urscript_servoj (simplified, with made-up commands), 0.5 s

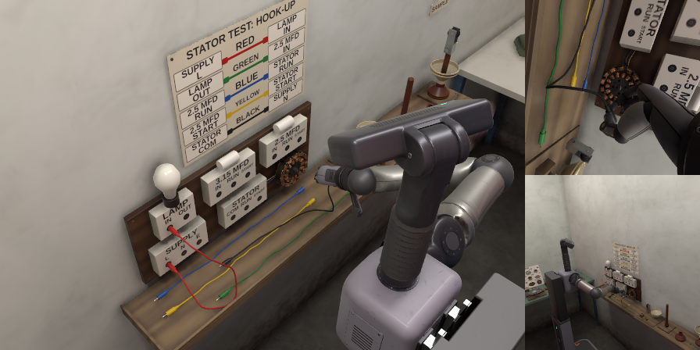R joints 139 94 19 125 15 49 -161, 467 -363 130, 34 -66 -66, 87 49 -4, 2, tips 15 28 91, 15 48 92, 6 38 53, -8 37 47. Torso joints 823. Base. Camera -167 515 1181, 52 -50 -70, -70 -71 -1
servoj([2.4190, 1.6343, 0.3334, 2.1834, 0.2599, 0.8634, -2.8045])
rq_move(248)
set_thumb([0.015, 0.028, 0.091])
set_index([0.015, 0.048, 0.092])
set_middle([0.006, 0.038, 0.053])
set_ring([-0.008, 0.037, 0.047])
set_torso([0.823])
set_base([0.000, 0.000, 0.0000])

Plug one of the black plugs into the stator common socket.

servoj([2.1758, 1.1407, 0.4116, 2.2677, 0.1285, 0.7016, -2.5200])
rq_move(255)
set_thumb([0.016, 0.038, 0.086])
set_index([0.017, 0.038, 0.086])
set_middle([0.006, 0.038, 0.052])
set_torso([0.822])
set_base([0.000, 0.000, -0.0001])
